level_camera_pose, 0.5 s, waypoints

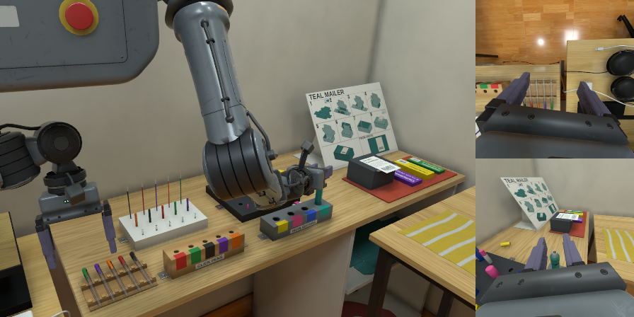R 247 468 994, 59 16 79, 81 -15 -57, 33. L -275 454 588, 15 97 -19, -93 7 -37, 94. Base. Camera 624, 1 40 92, 100 -2 0
R562617498559516579581485443033 L431613397515597481407507463094 B500500500

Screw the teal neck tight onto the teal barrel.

R563613500545563563587453485033
